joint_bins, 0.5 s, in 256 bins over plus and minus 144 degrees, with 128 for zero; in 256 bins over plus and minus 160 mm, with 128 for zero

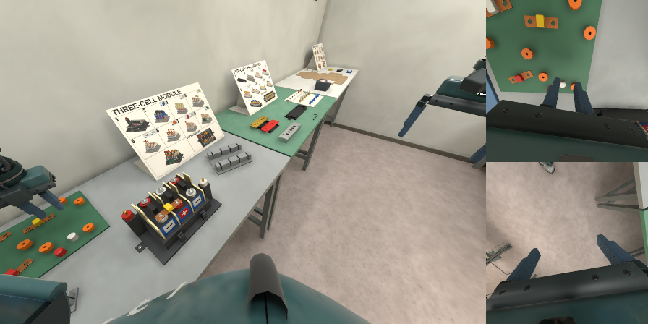R joints 121 63 -101 89 -77 107 -108, 451 -387 297, -1 -1 -100, 71 70 -1, 110. L joints 108 102 -109 100 -94 89 48, 308 563 105, 0 -1 -100, 76 -65 0, 27. Torso joints 412. Base. Camera 113 9 498, 75 8 -66, 10 -99 0

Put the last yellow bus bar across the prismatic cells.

128 128 128 128 128 128 128 255 122 121 124 103 135 119 117 62 128 128 128 128
